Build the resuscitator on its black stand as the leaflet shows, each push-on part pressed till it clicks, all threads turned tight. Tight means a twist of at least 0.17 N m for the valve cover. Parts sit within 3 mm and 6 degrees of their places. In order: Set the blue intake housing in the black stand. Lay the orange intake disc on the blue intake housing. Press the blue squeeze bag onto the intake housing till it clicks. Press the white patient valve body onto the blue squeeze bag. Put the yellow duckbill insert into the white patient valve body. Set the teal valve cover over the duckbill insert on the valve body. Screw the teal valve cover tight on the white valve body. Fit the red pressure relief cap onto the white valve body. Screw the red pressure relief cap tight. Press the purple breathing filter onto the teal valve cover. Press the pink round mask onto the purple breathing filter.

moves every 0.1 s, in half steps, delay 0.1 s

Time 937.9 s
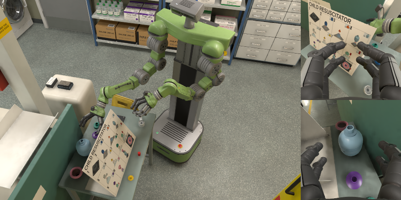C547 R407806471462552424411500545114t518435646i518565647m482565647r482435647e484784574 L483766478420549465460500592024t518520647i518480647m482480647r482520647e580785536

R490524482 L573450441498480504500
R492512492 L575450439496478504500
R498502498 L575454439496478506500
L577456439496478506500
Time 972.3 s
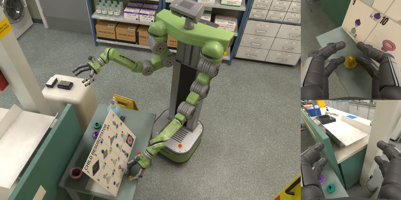C547 R390753536427528438435500576108t518438646i518562647m482562647r482438647e494781597 L472834409435552444435500576020t519518646i518482647m482481646r482518647e560794505

L500508500i500505500m500504500r500495500
Lt500496500i500505500m500504500r500495500
Lt500496500i500505500m500504500r500495500
Lt500496500i500505500m500504500r500495500
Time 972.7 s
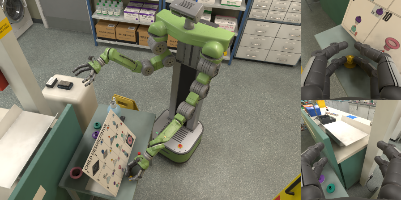C547 R390753536427528438435500576108t518438646i518562647m482562647r482438647e494781597 L472836409435552444435500576009t519513646i518488647m482485647r482513647e560794504

Lt500496500i500505500m500499500r500499500
Lt500496500i500505500r500500499
L502500500t500496500i500505500r500500499
Lt500496500i500504500m500501500
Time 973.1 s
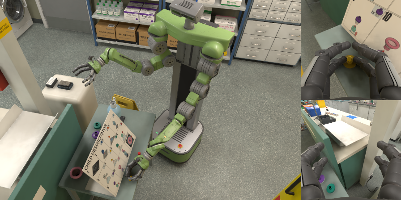C547 R390753536427528438435500576108t518438646i518562647m482562647r482438647e494781597 L472836409435552444435500576000t519508646i518493647m482484647r482512647e560794504

Lt500499500i500503499m500504499r500496499
L502498502t500496498i500508496m500509497r500491497
L502494502t500498498i500505497m500506498r500494498
L502488502
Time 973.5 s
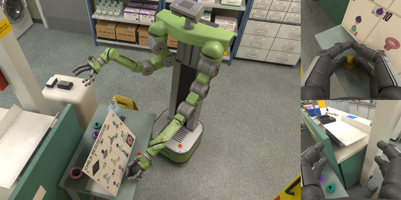C547 R390753536427528438435500576108t518438646i518562647m482562647r482438647e494781597 L472836409435552444435500576000t519507646i518495646m482485646r482511646e560794504

L502476500r500495498
L502464500
L502452500
L502448502
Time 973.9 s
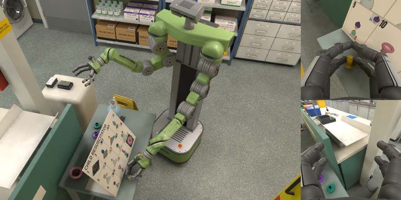C547 R390753536427528438435500576108t518438646i518562647m482562647r482438647e494781597 L472829409435552444435500576000t519508646i518495646m482485646r482511646e561794505

L502464502
hold
L500498500
hold
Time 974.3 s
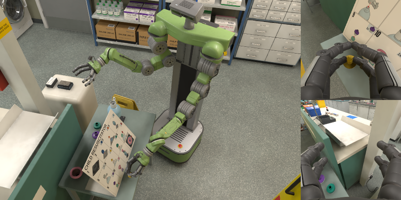C547 R390753536427528438435500576108t518438646i518562647m482562647r482438647e494781597 L472825409435552444435500576000t519508646i518495646m482485646r482511646e560793505

hold
hold
L506482522
L509464544
L505450564
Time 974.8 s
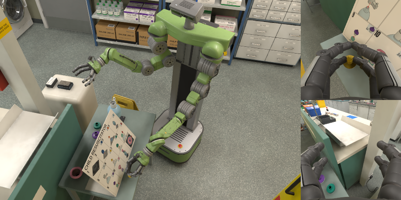C547 R390753536427528438435500576108t518438646i518562647m482562647r482438647e494781597 L472822412435552444435500576000t519508646i518495646m482485646r482511646e562794508

L497442576
L489440586500502500500t500498499i500503498
L485440590500504500500
L485440592500510500500
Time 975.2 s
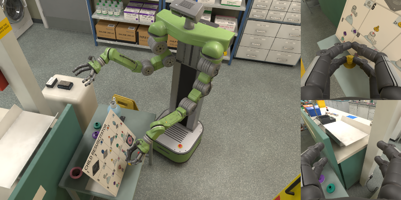C547 R390753536427528438435500576108t518438646i518562647m482562647r482438647e494781597 L471811428435552444435500576000t519508646i518495646m482485646r482511646e565796518

L485440592500516500500
L483442592500522500500i500503499
L481444592502526500500
L479444594502528500500
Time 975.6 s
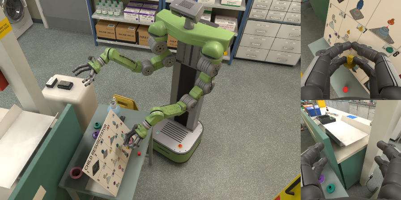C547 R390753536427528438435500576108t518438646i518562647m482562647r482438647e494781597 L467799448429552452445501583000t519507646i518494646m482485646r482511646e566796524

L479446594500530500500i500504498
L477450596500530498500
L477452596500532498500
L475454596502532500500i500504499
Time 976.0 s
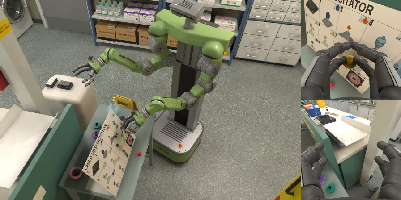C547 R390753536427528438435500576108t518438646i518562647m482562647r482438647e494781597 L461788468421552468463501593000t519507646i518494646m482485646r482511646e565793527

L475456598502532500500
L473460600500530500500
L471464600500528500500
L469470602500524500500
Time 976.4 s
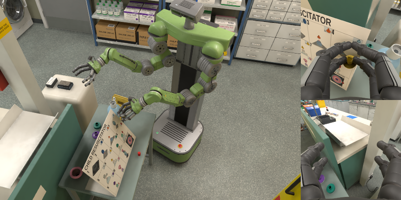C547 R390753536427528438435500576108t518438646i518562647m482562647r482438647e494781597 L455779489416553486484501599000t519508646i518495646m482485646r482511646e562790530

L467476600500518500500
L467488594
L465496582502504500500
L465508566
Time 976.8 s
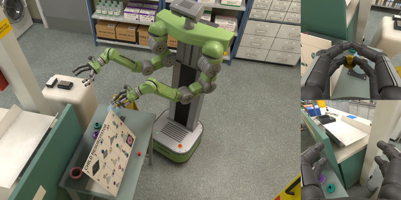C547 R390753536427528438435500576108t518438646i518562647m482562647r482438647e494781597 L447776510415553494494501600000t519508646i518495646m482485646r482511646e558788535

L465518546
L470520522
L476518504
L486510496
